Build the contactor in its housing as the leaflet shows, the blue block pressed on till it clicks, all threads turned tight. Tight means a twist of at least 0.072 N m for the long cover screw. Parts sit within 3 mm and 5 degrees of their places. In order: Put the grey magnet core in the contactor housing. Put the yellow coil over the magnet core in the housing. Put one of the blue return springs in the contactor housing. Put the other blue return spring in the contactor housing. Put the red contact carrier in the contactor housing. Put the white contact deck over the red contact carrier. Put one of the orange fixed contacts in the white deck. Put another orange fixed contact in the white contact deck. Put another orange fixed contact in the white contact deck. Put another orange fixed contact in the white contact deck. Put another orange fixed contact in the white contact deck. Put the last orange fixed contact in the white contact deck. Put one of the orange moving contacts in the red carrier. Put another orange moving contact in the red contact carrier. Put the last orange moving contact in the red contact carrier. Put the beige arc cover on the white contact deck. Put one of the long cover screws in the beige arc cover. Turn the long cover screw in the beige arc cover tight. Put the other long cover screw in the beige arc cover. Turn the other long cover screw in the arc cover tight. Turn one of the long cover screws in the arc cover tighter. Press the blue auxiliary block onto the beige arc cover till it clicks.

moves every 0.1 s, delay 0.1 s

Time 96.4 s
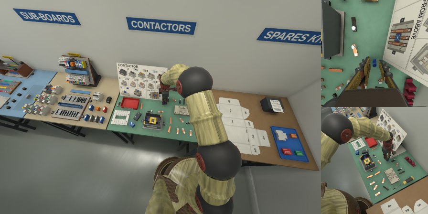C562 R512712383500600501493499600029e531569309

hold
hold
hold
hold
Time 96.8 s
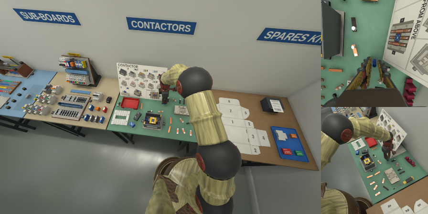C562 R511712383500600500493500600017e531569310

hold
hold
R501497498
R500491497
R499484494501502500500
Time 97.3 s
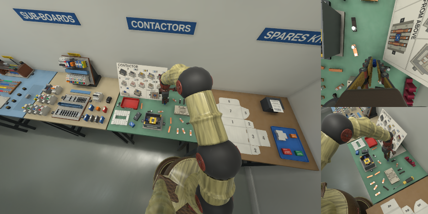C562 R512712383500600500493500600013e531569309

R495476482501507500500
R492472468500512500500
R489469457499516500500
R487469453499518500500
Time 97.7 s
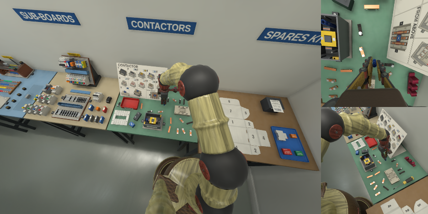C562 R510704377500600502502498600013e530561302

R487471452499519500500
R486474452499519500500
R487480450499520500500
R487486450499520500500
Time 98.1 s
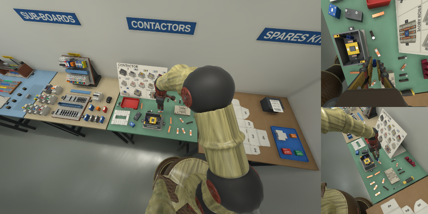C562 R504692357500600502530498595013e530549288

R488496455499518500500
R490506463499514500500
R494518476499509501500
R497522487499505501500
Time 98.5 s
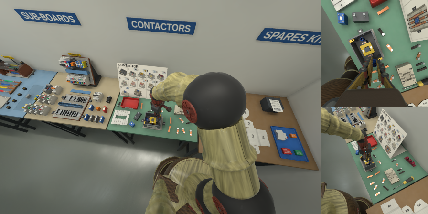C562 R499692341501600502551498586013e528543279

R500520495
R500512498
R500504498
hold
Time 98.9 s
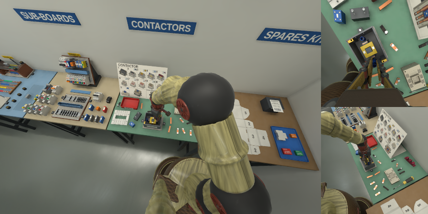C562 R498700338500600500554500584013e526547281

hold
hold
hold
hold
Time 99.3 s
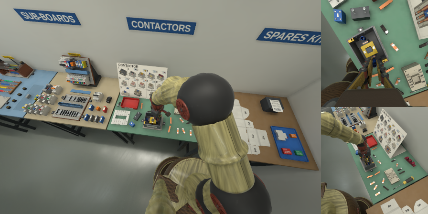C562 R498700338500600501554500584013e526547281

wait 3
R501499499
hold
hold
R500498499
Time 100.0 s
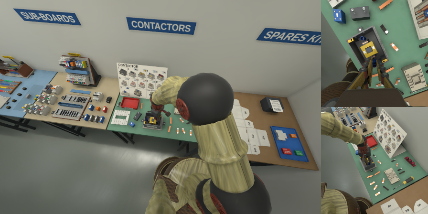C562 R499700338500600501554500584013e526547281

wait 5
R500500499500500499500
R499501499499500498500
R499502499
R499502499
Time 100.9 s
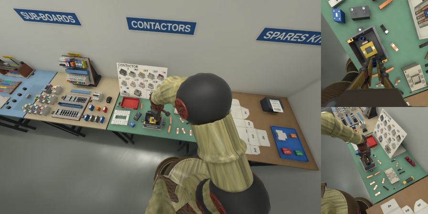C562 R498701339501600500554499584013e525548282

R500502499
R501502499
R501501499
hold
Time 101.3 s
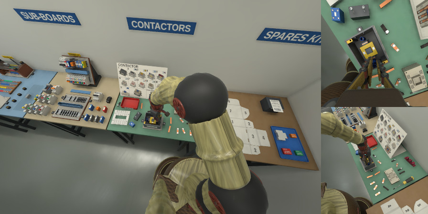C562 R498702339502600500554499584013e525549283

hold
hold
R500499498
R499501498
R499505499
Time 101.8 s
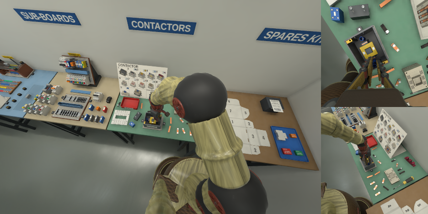C562 R498703339502600500554499584013e524549283

R500509499
R502508499
R502505499
R502503498
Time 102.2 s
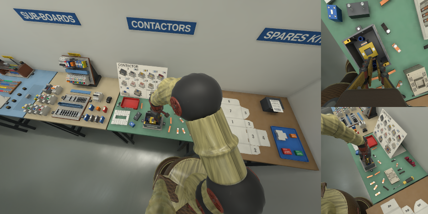C562 R498706339502600499554500584013e524551285

R501504498
R501504498
R500503499
R500501499
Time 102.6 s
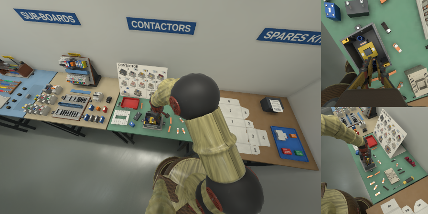C562 R498709339502600500554500584013e523552286

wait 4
R501499499500500500510
R501499499500500500505
hold
hold
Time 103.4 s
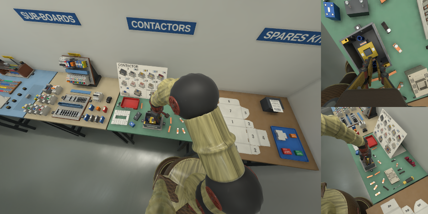C562 R498709339502600499554500584013e523553287

hold
hold
R500499498
hold
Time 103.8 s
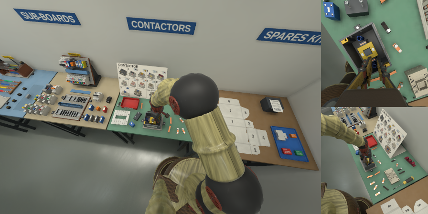C562 R498709339502600499554500584018e523553287

hold
hold
hold
hold
R500496499
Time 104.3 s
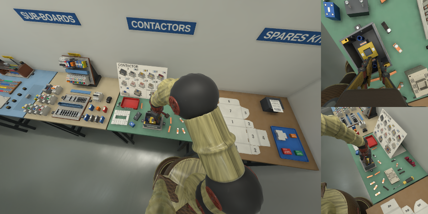C562 R498709339502600499554500584018e523553287

R500493499
R500486499
R502481500500500500522
R507478509500498500500
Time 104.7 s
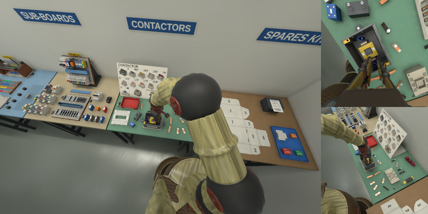C562 R498707338502600499554500584018e523551285

R513480521500496500500
R521488535500493500500
R527496545500491500500
R531501550501490500500
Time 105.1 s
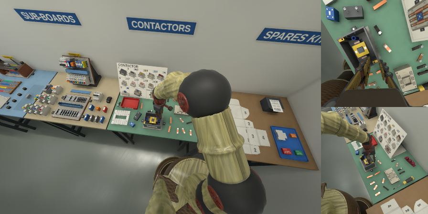C562 R504700349502600499548500588034e527549287

R531501551501490500500
R531500550501490500500
R531499550501490500500
R531499550501490500500
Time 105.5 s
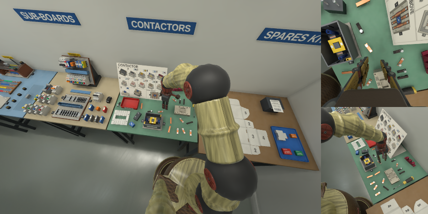C562 R516701369501600499535500594040e533555297

R530500550501490500500
R530500551502490500500
R530500551502490500500
R531500551501490500500
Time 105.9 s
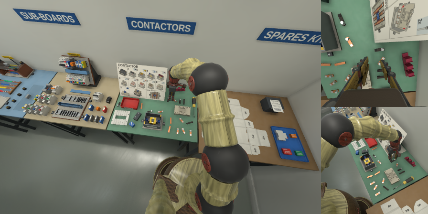C562 R527701387501600499523500597040e539564308

R531500550501490500500
R530500550501490500500
R529500548502490500500
R525503541502491500500
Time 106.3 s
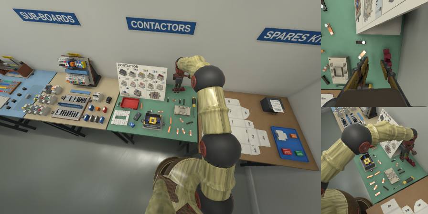C562 R540702410500600499507500600040e545576318

R520505532501493500500
R511508518501496500500
R505509507
hold
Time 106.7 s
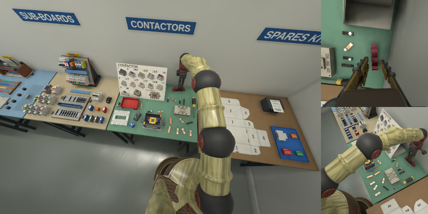C562 R547705421500600500499500600040e549589326

hold
R500498498
R500499498
hold
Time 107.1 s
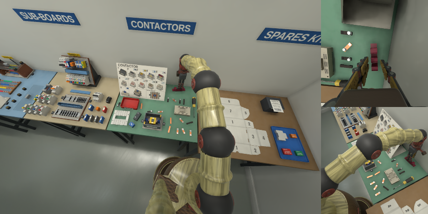C562 R548706422500600501499499600040e550590326

hold
hold
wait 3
R500503498
R500509498
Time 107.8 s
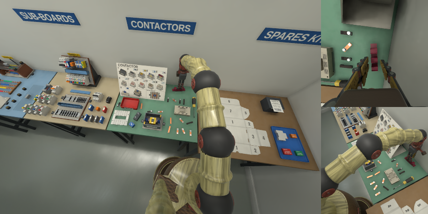C562 R547706422500600501499499600040e550590326

R500516498
R501517499
R501514499
R501508499
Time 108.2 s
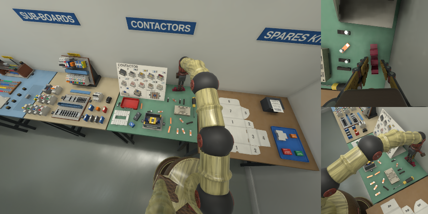C562 R547711422500600501499499600040e550593328

R500503498
R500499498
hold
R501497499500500500481
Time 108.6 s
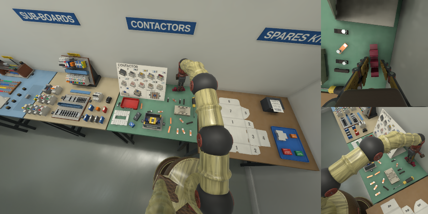C562 R547715421500600501499499600040e549595328

hold
hold
R500498498
hold
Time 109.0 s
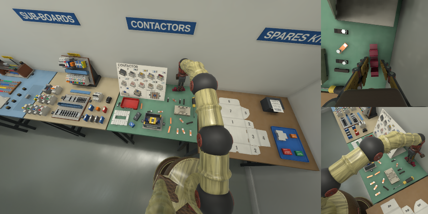C562 R547715422500600500499500600039e550595328

hold
hold
hold
R500496499
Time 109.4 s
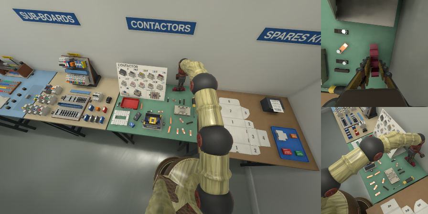C562 R547715422500600500499500600026e549595328

R500490498
R497482495
R490474483501501500500
R481469470
R475467462500502500500
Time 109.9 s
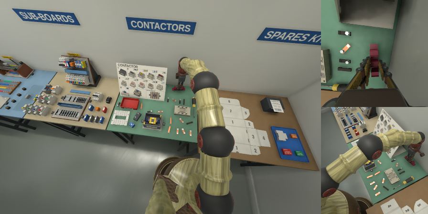C562 R546710419500600501499499600026e548589325

R472467460499502500500
R472471459499502500500
R471474458499502500500
R470479456499503501500
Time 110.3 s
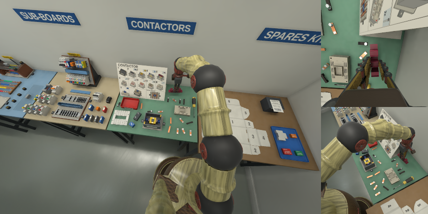C562 R535699405501600502502498600026e543572315

R468484454
R468490453499502500500
R468494453499503500500
R468497453
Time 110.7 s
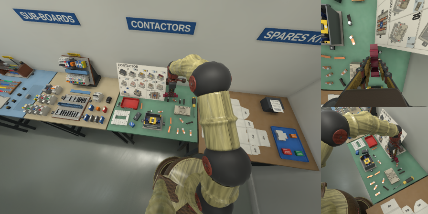C562 R524693390500600502505498600026e538559303

R468498453499502501500
R468498453499502500500
R467499453499503500500
R467498453499503500500
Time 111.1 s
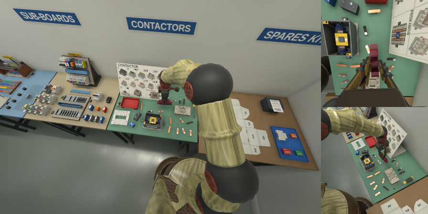C562 R510693369500600502508498600026e532552293

R468499453499503501500
R469498454
R470499455499502501500
R474501462500502500500
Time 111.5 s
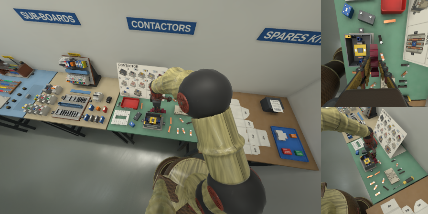C562 R496693351500600501512499599026e526548284

R480504470
R489508483499501501500
R497508493
R501505499
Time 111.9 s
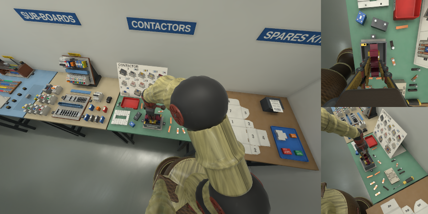C562 R488695340500600501514499599026e522547279

hold
hold
hold
hold
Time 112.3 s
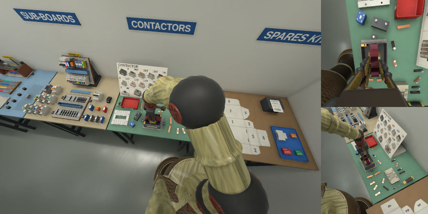C562 R488697339499600500515500599026e522547280

hold
hold
hold
hold
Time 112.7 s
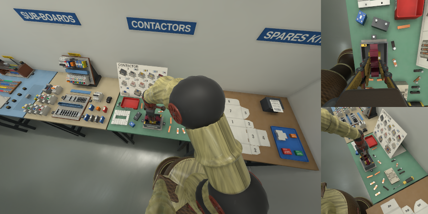C562 R488697339499600500515500599026e522547280

R500499499
R500501500500500501500
R500504500500500502500
R501505499
R501505498
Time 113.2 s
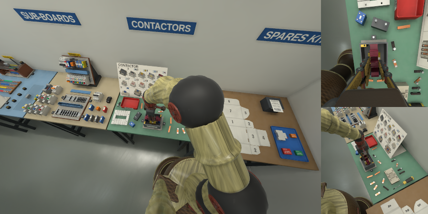C562 R488698340498600500515500599026e522548281

R501504498
R500504499
R500504499
hold
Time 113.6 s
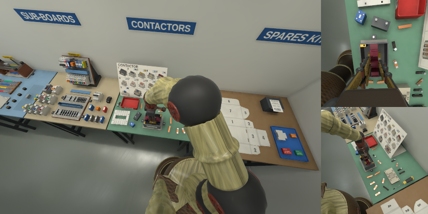C562 R488701340498600500515500599026e521549282

hold
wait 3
R501501499501500500510
hold
hold
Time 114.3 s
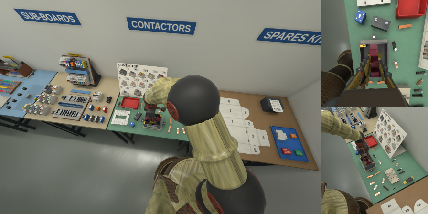C562 R488701340498600500515500599026e521550283

hold
hold
hold
hold
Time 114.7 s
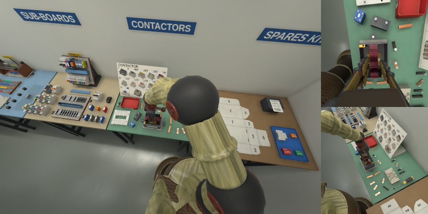C562 R488702340498600501515500599036e521550282

hold
hold
hold
R499490499
R496482499
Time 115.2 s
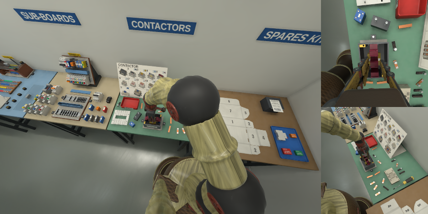C562 R488702340498600501515499599036e521550282

R483477500
R469481501500499500540
R453489504501499500540
R445499505501499499540
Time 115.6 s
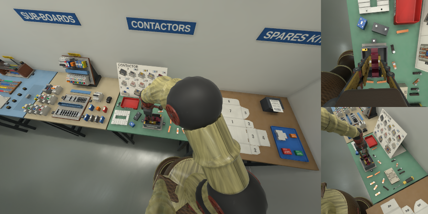C562 R481695340498600501514499599036e519548280

R442507504501499499540
R442509504502499500540
R444511503502499501540
R443512504502499501540
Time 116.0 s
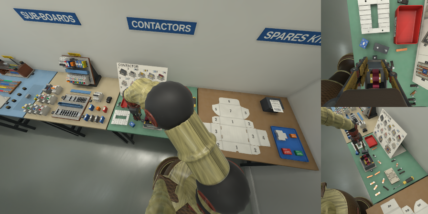C562 R462696342500600502513498599046e507554282

R443513504502499501540
R443514504502499500540
R443514505502499501537
R443513505
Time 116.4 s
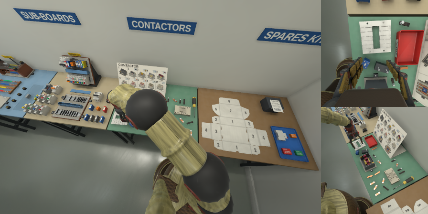C562 R436702344501600505512495599085e494565284

R444513504501499501500
R446513504502499500500
R454514503
R464514502
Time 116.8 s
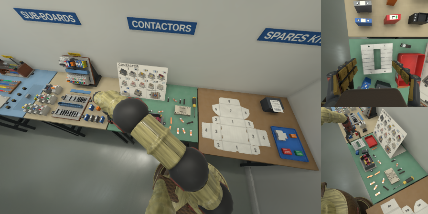C562 R414708346501600506511494599113e480580286

R480512501501499501500
R493510500
R500505500
hold
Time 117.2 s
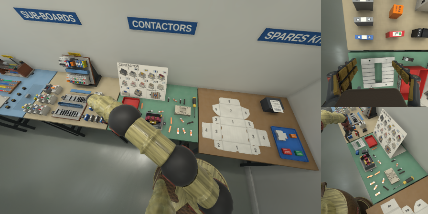C562 R404714347501600507510493599113e475589287

R501498499
hold
Re496503503
hold
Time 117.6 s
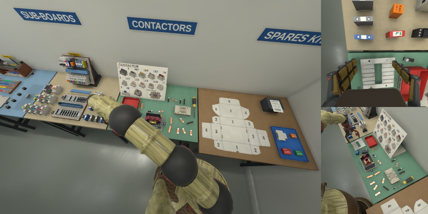C562 R404715347501600507510493599113e474590287

hold
hold
hold
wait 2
R501502499
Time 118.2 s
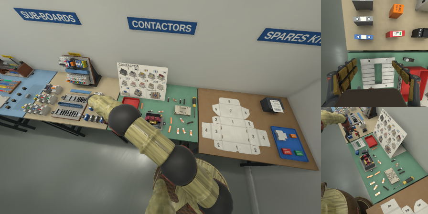C562 R404715347501600507510493599113e474589287

R501507499
R501513499
R501514499
R501511499
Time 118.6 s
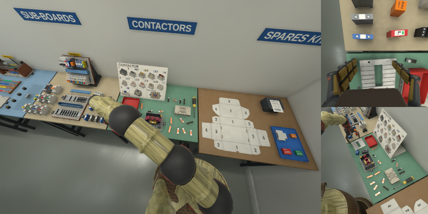C562 R404719348501600507510493599113e474591288

R501507498
R501502498
hold
hold
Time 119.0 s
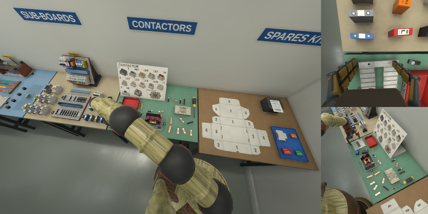C562 R404722347501600507510493599113e473594288

R501498499500500501482
hold
hold
hold
hold
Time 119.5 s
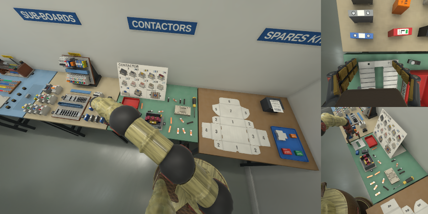C562 R404722348500600507510493599112e473593289

hold
hold
hold
R500497499
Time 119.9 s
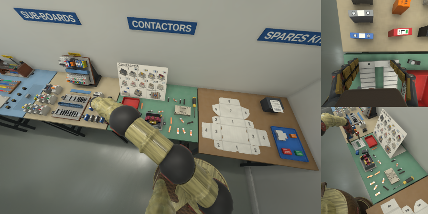C562 R404722348500600507510493599102e473593289

R500491499500500500490
R501483498
R504472498
R510465497500500499500
